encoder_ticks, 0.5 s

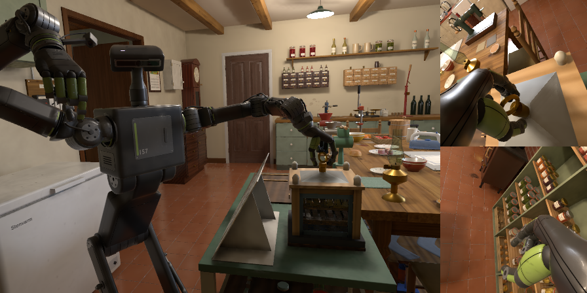R joints 11 118 25 109 113 -78 29, 375 -357 487, 0 0 -100, 100 0 0, 22, tips 15 21 124, 15 72 125, 6 43 74, -10 40 66, -21 39 60. L joints 107 59 -105 95 62 -86 87, 550 395 265, 2 -2 -100, -64 -77 0, 37, tips 15 -21 124, 23 -73 126, 7 -73 126, -10 -40 66, -21 -39 59. Torso joints 433. Base. Camera 1015 -582 514, -70 70 -17, 71 70 -4
2168,3391,2328,3288,3328,1160,2377,22,15,21,124,15,72,125,6,43,74,-10,40,66,-21,39,60,3267,2714,859,3128,2753,1075,3041,37,15,-21,124,23,-73,126,7,-73,126,-10,-40,66,-21,-39,59,433,0,0,2048

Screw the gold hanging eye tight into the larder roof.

2173,3384,2324,3297,3322,1161,2381,22,15,21,124,15,72,125,6,43,75,-10,40,66,-21,39,60,3245,2496,811,2835,2907,793,3514,38,15,-21,124,23,-73,126,7,-73,126,-10,-40,66,-21,-39,59,437,0,0,2048
